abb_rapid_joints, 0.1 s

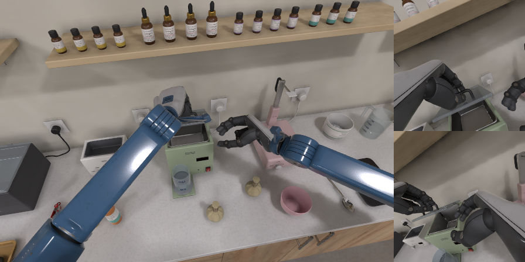R joints 32 29 -54 97 13 -29 104, 797 44 275, 23 86 -46, 97 -26 0, 40, tips 21 36 177, 34 97 178, 9 97 178, -14 57 94, -30 55 85. L joints 42 39 -49 101 18 -49 58, 878 163 341, 38 -26 -89, -92 -1 -39, 2, tips 21 -53 176, 30 -78 179, 6 -76 178, -18 -74 173, -39 -74 155. Torso joints 725. Camera 286 204 887, 67 -8 -74, -16 -99 -3
T_ROB_R: MoveAbsJ [32.2,29.2,-53.7,97.2,13.4,-29.4,103.7], vmax, fine, tool0;
T_ROB_R: g_MoveTo 39.9;
T_ROB_R: Set_thumb [21.3,35.7,176.7];
T_ROB_R: Set_index [33.5,96.7,178.3];
T_ROB_R: Set_middle [9.0,97.1,177.6];
T_ROB_R: Set_ring [-14.1,57.1,93.8];
T_ROB_R: Set_little [-30.4,55.4,84.7];
T_ROB_L: MoveAbsJ [41.7,38.9,-48.6,100.7,18.4,-49.5,58.0], vmax, fine, tool0;
T_ROB_L: g_MoveTo 2.1;
T_ROB_L: Set_thumb [21.4,-53.4,176.3];
T_ROB_L: Set_index [30.2,-77.8,178.7];
T_ROB_L: Set_middle [5.7,-75.9,177.7];
T_ROB_L: Set_ring [-18.1,-73.9,172.9];
T_ROB_L: Set_little [-39.3,-73.8,155.2];
Set_torso [725.2];

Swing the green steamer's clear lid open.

T_ROB_R: MoveAbsJ [32.3,26.1,-53.5,95.7,11.8,-30.7,103.3], vmax, fine, tool0;
T_ROB_R: g_MoveTo 40.1;
T_ROB_R: Set_thumb [21.5,35.4,176.7];
T_ROB_R: Set_index [33.5,96.6,178.4];
T_ROB_R: Set_middle [9.1,97.1,177.5];
T_ROB_R: Set_ring [-14.1,57.1,93.9];
T_ROB_R: Set_little [-30.0,55.8,85.0];
T_ROB_L: MoveAbsJ [45.2,38.5,-49.4,99.1,23.5,-52.1,55.8], vmax, fine, tool0;
T_ROB_L: g_MoveTo 0.0;
T_ROB_L: Set_thumb [22.5,-67.9,171.6];
T_ROB_L: Set_index [29.3,-67.0,174.9];
T_ROB_L: Set_middle [5.8,-73.0,176.4];
T_ROB_L: Set_ring [-17.8,-72.8,172.2];
